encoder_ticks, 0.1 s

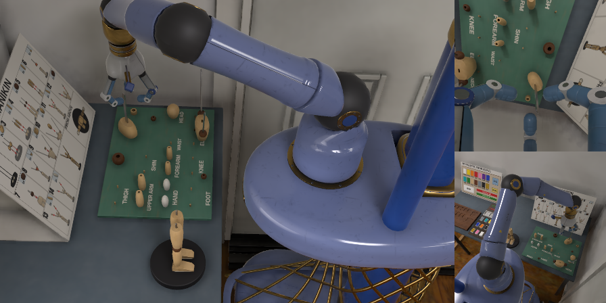R joints -12 57 -59 96 54 61 -47, 496 -226 178, -2 0 -100, 95 -30 -2, 39, tips 0 -27 133, 23 13 132, -24 14 133. Torso joints 589. Base. Camera 315 808 1160, -4 -66 -75, -100 1 5
1914,2692,1378,3141,2659,2742,1512,39,0,-27,133,23,13,132,-24,14,133,589,0,0,2048

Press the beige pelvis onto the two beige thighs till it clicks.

1986,2730,1397,3060,2668,2757,1486,39,0,-27,132,24,13,132,-24,14,133,589,0,0,2048
